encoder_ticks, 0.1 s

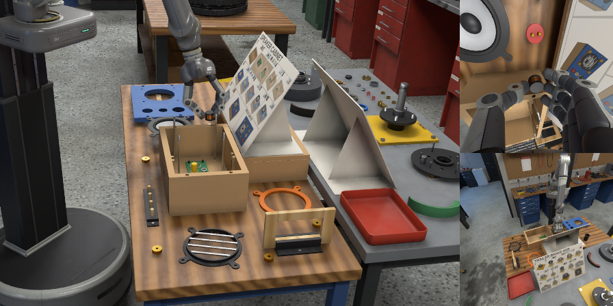R joints -28 43 -8 114 3 6 -26, 601 186 955, 32 4 -95, 69 68 27, 26, tips 0 -25 176, 30 20 177, 0 24 179, -30 21 177. Torso joints 916. Base. Camera 1523 -1221 1694, -45 76 -47, 85 53 5
1734,2534,1960,3344,2080,2118,1751,26,0,-25,176,30,20,177,0,24,179,-30,21,177,916,0,0,2048

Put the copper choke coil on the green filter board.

1607,2518,1826,3319,2089,2235,1934,11,0,-22,175,30,20,177,0,19,177,-30,20,178,918,0,0,2048
